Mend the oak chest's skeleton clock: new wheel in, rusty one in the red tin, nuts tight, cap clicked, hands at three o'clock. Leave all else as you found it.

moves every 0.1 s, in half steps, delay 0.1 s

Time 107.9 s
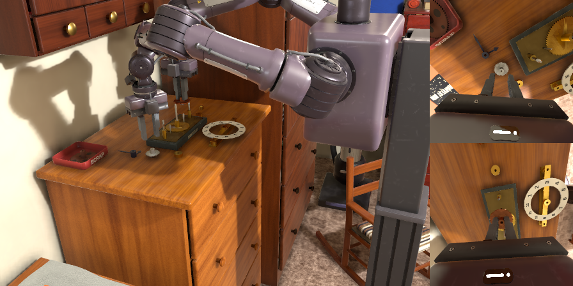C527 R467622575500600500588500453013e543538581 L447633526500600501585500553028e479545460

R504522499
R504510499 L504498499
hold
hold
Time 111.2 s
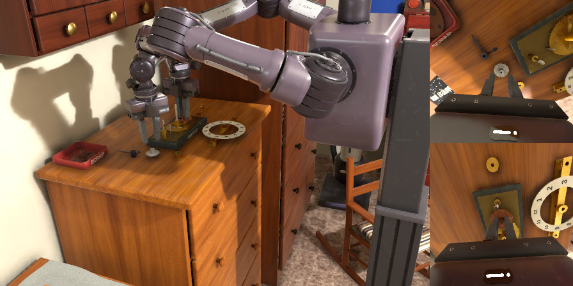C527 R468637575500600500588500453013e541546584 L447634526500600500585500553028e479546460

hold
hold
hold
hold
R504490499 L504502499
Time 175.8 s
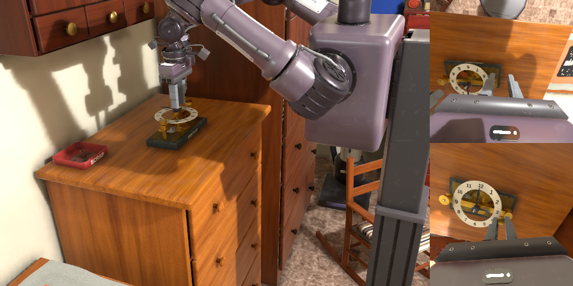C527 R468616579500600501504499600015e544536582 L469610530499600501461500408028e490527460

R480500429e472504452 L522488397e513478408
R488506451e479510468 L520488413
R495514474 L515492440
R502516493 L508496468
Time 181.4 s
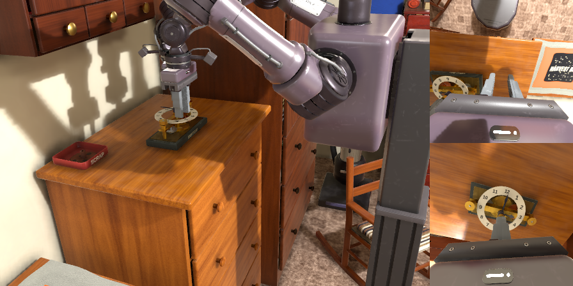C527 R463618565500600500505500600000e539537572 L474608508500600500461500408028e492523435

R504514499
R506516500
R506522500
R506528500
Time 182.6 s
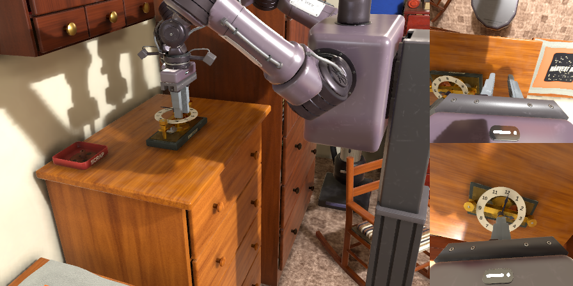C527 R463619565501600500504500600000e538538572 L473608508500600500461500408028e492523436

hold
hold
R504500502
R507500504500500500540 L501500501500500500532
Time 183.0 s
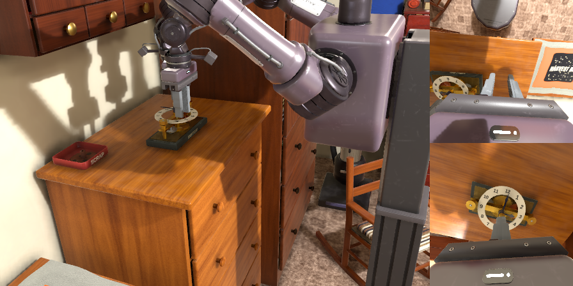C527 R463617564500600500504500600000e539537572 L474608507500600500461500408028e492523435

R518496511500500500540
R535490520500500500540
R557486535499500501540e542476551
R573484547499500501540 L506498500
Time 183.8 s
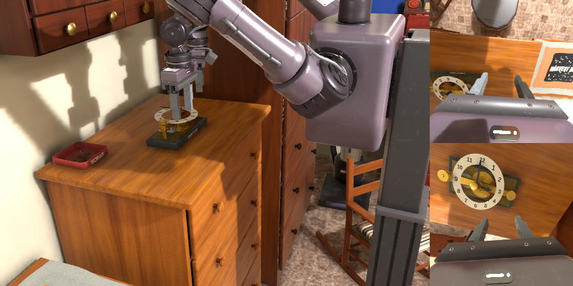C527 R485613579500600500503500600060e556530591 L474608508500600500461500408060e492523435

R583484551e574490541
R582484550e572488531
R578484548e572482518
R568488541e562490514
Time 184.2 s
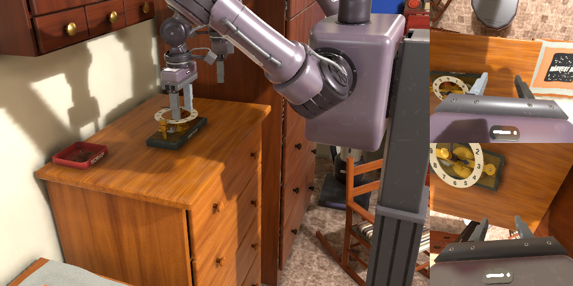C527 R502609591500600500503500600060e574528601 L474608508500600500461500408060e492523435

R548490529e541498511
R529494517
hold
R504500499
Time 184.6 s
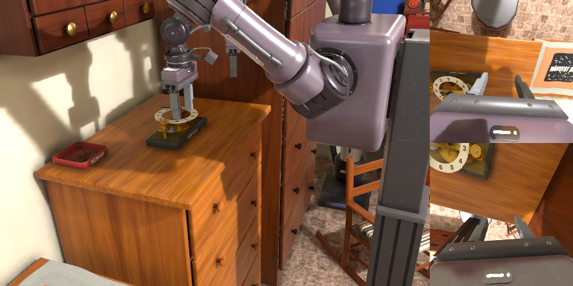C527 R511608597500600500503500600060e585526604 L474608508500600500461500408060e492523435

hold
hold
hold
hold
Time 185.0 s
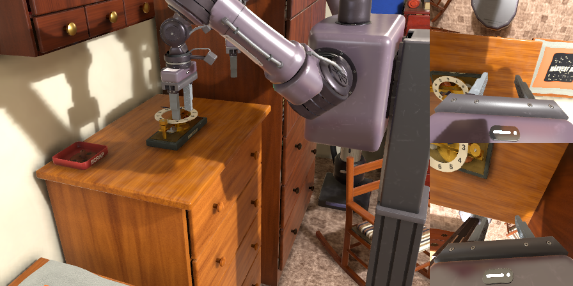C527 R511608597500600500503500600060e586527604 L474608508500600500461500408060e492523435

R500498497
R499498496
hold
hold
hold
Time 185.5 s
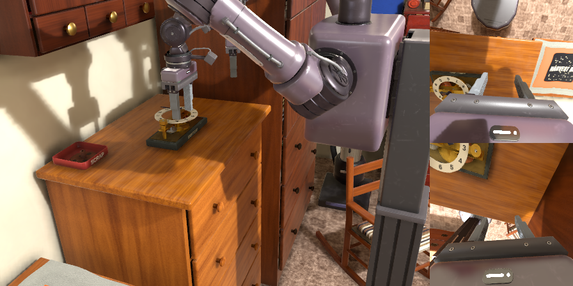C527 R511608596500600500503500600060e585526604 L474608508500600500461500408060e492523435

hold
hold
hold
hold
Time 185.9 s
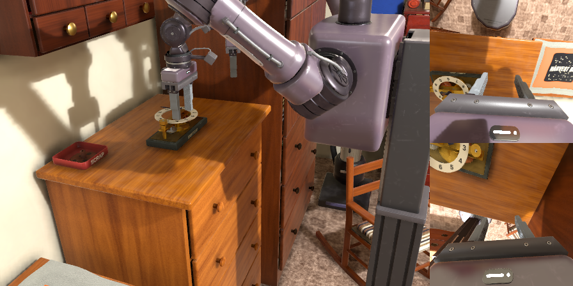C527 R511608596500600500503500600060e585526604 L474608508500600500461500408060e492523435

hold
hold
hold
hold
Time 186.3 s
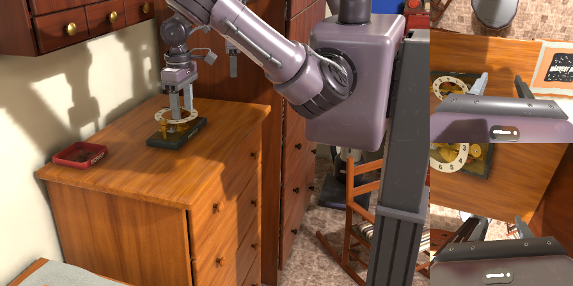C527 R511608596500600500503500600060e585526604 L474608508500600500461500408060e492523435

done
